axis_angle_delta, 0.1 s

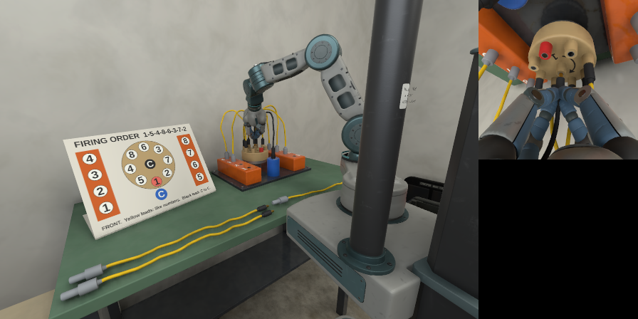R 655 41 184, 52 -23 -82, 78 51 35, 3, tips 0 -8 160, 11 0 161, 0 14 158, -13 0 159. Base. Camera -284 476 355, 90 -33 -27, -36 -93 -5

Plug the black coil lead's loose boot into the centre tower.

position: 0.0 0.0 -1.0; rotation: -0.11 0.99 0.13 0.1; gripper: 0.0; thumb: 0.0 1.1 -0.5; index: -1.6 0.0 -0.9; middle: 0.0 -1.0 -0.5; ring: 1.3 0.0 -0.7
base: 0.0 0.0 0.0
